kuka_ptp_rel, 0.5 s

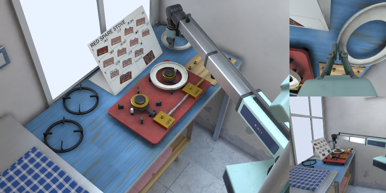R joints -17 93 243 243 0 -93 -38, 954 277 52, 0 1 -100, 81 -58 -1, 4. Torso joints 536. Base. Camera -433 630 1241, 65 -9 -75, -14 -99 0

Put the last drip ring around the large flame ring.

PTP_REL {A1 -3.02, A2 5.16, A3 -24.0, A4 -24.0, A5 -0.44, A6 -5.12, A7 2.99}
GRIP(0.0)
